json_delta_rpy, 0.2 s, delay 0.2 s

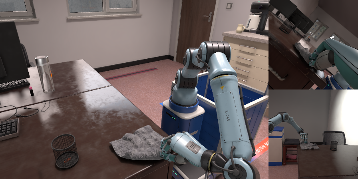R 757 398 36, 9 -64 -76, 24 -73 64, 0, tips 17 45 149, 29 58 149, 7 59 149, -12 51 67, -26 49 61. Camera 1109 771 558, -46 -77 -45, -86 51 0

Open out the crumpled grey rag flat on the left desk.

{"arm": {"position": {"x": -0.3, "y": -0.1, "z": -0.1}, "rotation": {"roll": -0.2, "pitch": -0.2, "yaw": -0.1}}}
